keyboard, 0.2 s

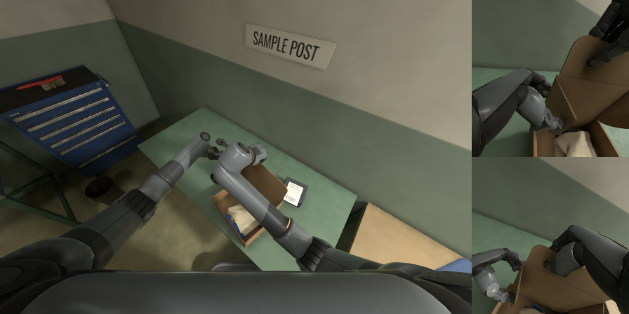R 67 523 394, -3 97 23, 79 -11 60, 0, tips 18 38 123, 24 52 125, 6 53 123, -13 52 121. L 20 632 417, 55 59 -59, -71 -3 -70, 57, tips 17 -6 123, 26 -78 125, 6 -80 124, -16 -80 121. Base. Head 0 52. Camera 835, 0 79 61, 100 0 0

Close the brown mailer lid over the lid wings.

L> a5 w6 z8 thumb 0 -3 1 index 0 -2 0 middle 0 -1 0 ring 1 0 0
